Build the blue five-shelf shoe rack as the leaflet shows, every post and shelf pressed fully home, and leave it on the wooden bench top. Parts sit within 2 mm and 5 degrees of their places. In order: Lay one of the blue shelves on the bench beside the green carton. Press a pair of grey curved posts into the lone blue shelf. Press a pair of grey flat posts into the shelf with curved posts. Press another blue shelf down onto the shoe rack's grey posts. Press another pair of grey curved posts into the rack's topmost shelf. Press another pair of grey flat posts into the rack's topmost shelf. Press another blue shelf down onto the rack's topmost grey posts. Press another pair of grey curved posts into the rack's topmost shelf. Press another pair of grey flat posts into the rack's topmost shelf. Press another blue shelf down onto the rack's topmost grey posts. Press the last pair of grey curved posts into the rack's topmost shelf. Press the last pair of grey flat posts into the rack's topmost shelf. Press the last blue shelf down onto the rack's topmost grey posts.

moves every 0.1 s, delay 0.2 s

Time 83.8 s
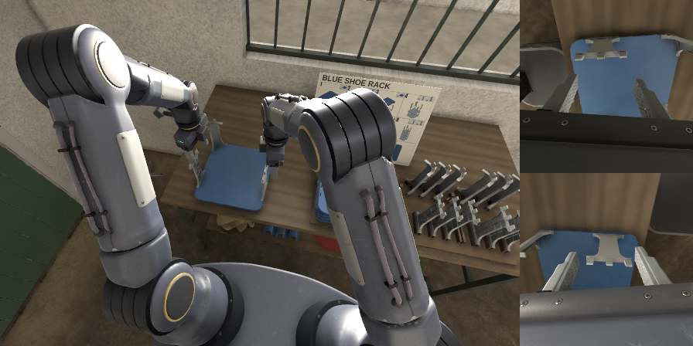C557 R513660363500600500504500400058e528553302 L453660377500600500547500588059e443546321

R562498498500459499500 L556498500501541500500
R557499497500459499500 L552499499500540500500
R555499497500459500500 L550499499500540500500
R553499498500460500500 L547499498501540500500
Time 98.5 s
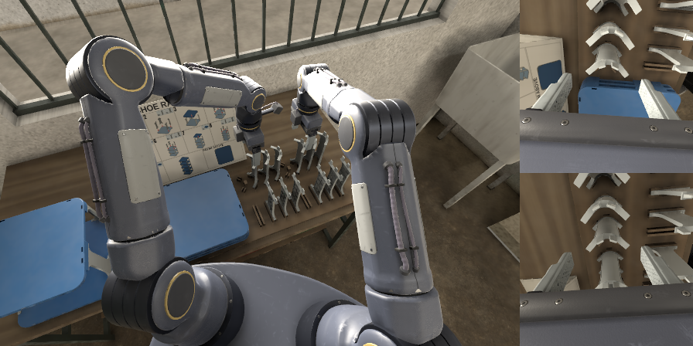C557 R532660391500600500536500407088e542572319 L490659375500600500536500407088e443556331

hold
hold
R498509497 L499510497
R497521496 L498522496
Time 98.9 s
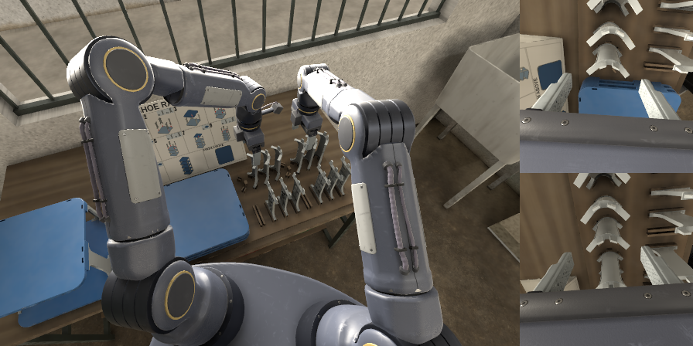C557 R532660391500600500536500407088e542572319 L490660375500600500536500407088e442556331

R498532496 L498533496
R499536498 L499537498
R500532498 L501534498
R500523499 L500524499
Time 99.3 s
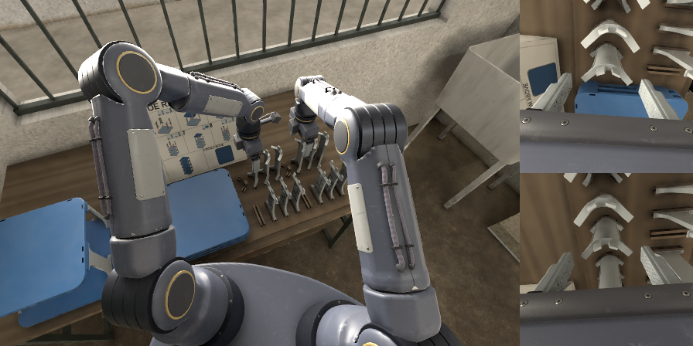C557 R531674390500600500536500407088e541578321 L489674374500600500536500407088e444562335

R501513498 L500512499
L500504499
hold
R500498499500500500460 L501499499500500500460
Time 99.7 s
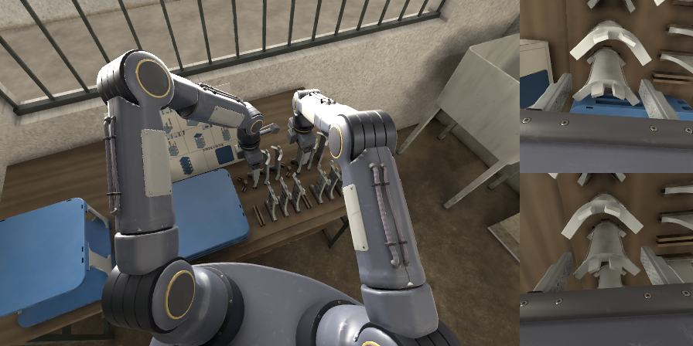C557 R531679390500600500536500407088e541582322 L489679374500600500536500407088e446565338

R500499499500500500460 L500498499500500500460
R500499499500500500460 L500499499500500500460
L500499499
R500499499500500500460 L501499499500500500460
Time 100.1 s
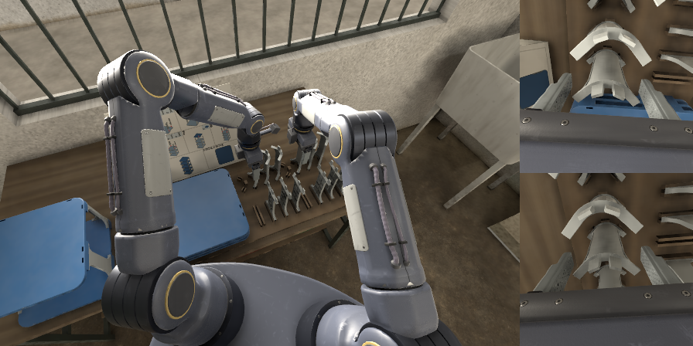C557 R531679390500600500536500407086e541582322 L489679374500600500536500407084e446565338

R500499499500500500460 L500499499500500500460
R501499499500500500490 L500499499500500500490
R501499498500500500490 L500499499500500500490
R501500498500500500490 L501499499500500500490
hold
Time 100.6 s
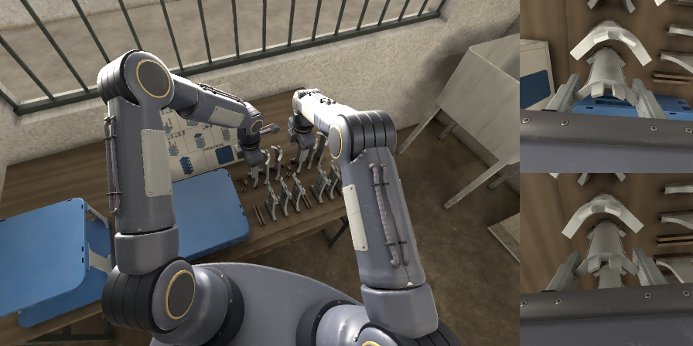C557 R531679390500600500536500407067e541582322 L489679374500600500536500407067e446565338

hold
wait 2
R500489499 L500489499
R500477499 L500476499
R500462499 L500462499
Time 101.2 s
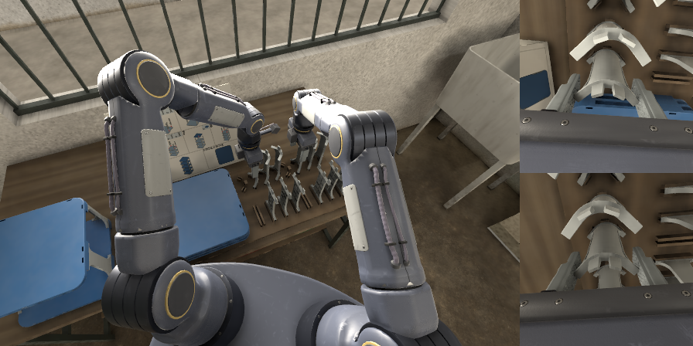C557 R531678390500600500536500407067e541581322 L489678374500600500536500407067e446565337

R501452499 L501453499
R500442499 L501443499
R500439499 L501439499
R501445498 L500445499500499500500
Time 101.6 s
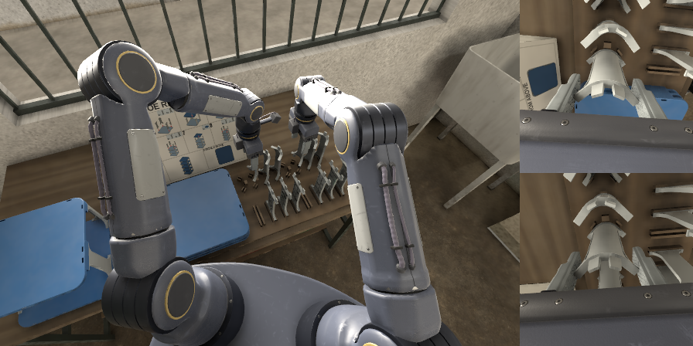C557 R531662390500600500536500407067e541571317 L489662374500600500536500407067e442555329

R502451498 L501452501500496500500
R505462495500501500500 L503462508500488501500
R507468492500502500500 L505468514500478501500
R509478486500502500500 L505477518500470500500e510503506
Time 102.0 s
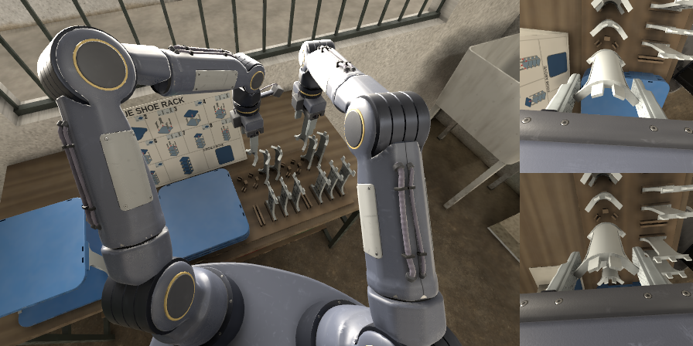C557 R532639390500600500536500407067e542563313 L489639375501600500540500408067e441548322

R509482483500503500500 L505482521500464500500
R509487481500503500500 L504488521500462500500
R509491480500503500500 L504491520500462500500
R509493480500503500500 L504493519500462500500
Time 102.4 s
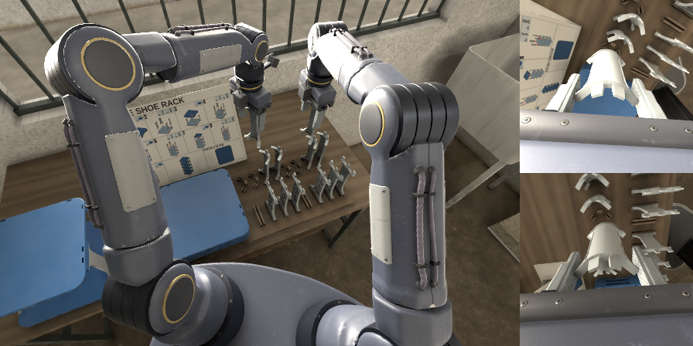C557 R535630385500600500532500405067e545555307 L491630384500600500577500436067e446549325

R509493481500503500500 L504492521501461500500
R509492485499503500500 L505491523501462500500
R510490488499503500500 L505489524500465500500
R509489492500502500500 L505489521500472500500
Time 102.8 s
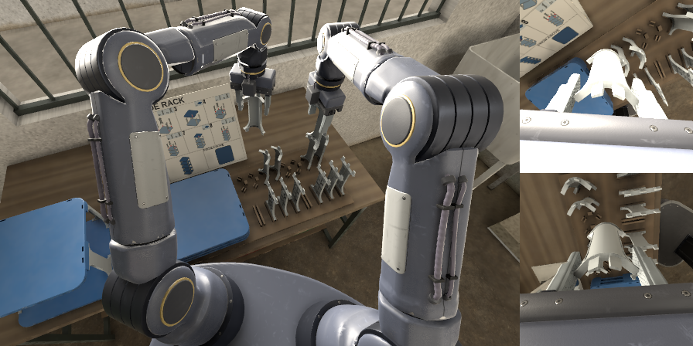C557 R539627376500600500527500404067e547548301 L493627394500600500600500494067e453553328

R506490495500501500500 L504491515501481500500
R503494497500501500500 L503494507501490500500
hold
hold
